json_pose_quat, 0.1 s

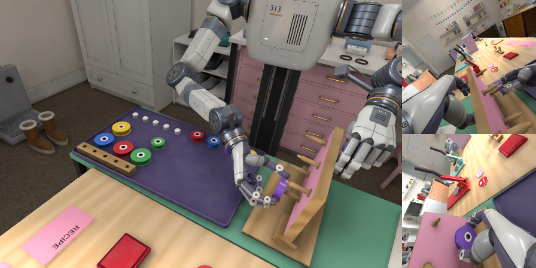R 639 130 86, 10 99 -12, 86 -14 -48, 51, tips 15 11 124, 24 78 125, 6 77 125, -10 43 56, -22 42 51. L 587 237 162, 28 -16 -95, -96 4 -29, 46, tips 15 -16 124, 24 -77 125, 7 -77 125, -10 -40 66, -21 -39 59. Base. Camera 1085 122 535, -73 -31 -60, -43 90 6
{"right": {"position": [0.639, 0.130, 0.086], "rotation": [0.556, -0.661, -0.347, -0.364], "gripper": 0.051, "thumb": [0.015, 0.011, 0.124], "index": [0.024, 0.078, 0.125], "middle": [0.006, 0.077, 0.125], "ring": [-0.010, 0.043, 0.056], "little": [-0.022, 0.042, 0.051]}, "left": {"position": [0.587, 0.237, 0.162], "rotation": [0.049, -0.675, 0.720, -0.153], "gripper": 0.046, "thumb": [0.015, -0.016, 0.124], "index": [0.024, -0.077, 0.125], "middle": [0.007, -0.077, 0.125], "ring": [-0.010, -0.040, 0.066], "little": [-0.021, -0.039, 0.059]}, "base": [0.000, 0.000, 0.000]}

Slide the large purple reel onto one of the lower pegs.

{"right": {"position": [0.640, 0.145, 0.085], "rotation": [0.556, -0.662, -0.347, -0.365], "gripper": 0.036, "thumb": [0.016, 0.024, 0.123], "index": [0.023, 0.072, 0.125], "middle": [0.006, 0.071, 0.124], "ring": [-0.010, 0.043, 0.055], "little": [-0.021, 0.041, 0.051]}, "left": {"position": [0.587, 0.236, 0.162], "rotation": [0.049, -0.674, 0.721, -0.154], "thumb": [0.015, -0.015, 0.125]}}
